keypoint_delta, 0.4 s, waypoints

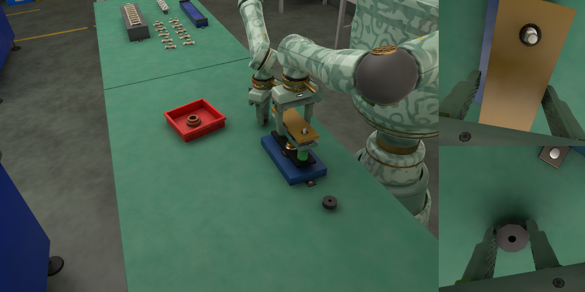R 91 665 971, 0 100 0, -52 0 -85, 35. L 154 566 780, 0 100 0, -95 0 -30, 72. Base. Camera 687, -5 62 78, 100 8 0

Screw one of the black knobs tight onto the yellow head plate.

R501408500489501492508500504 L504429485521500506482499497 B500500500
